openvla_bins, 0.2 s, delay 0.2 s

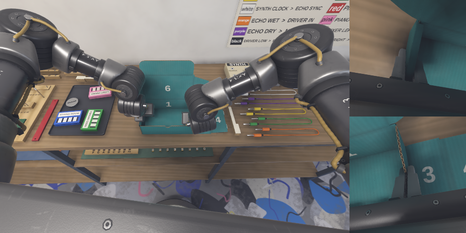R 82 -2 693, -1 -8 100, 100 -1 1, 3. L -138 -12 712, 0 14 99, 100 -1 0, 9. Base. Head 7 55. Camera 598, 0 -57 -82

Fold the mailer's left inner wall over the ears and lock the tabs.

128 129 128 127 128 128 78 128 128 128 128 128 128 0 128 128 128 128 128
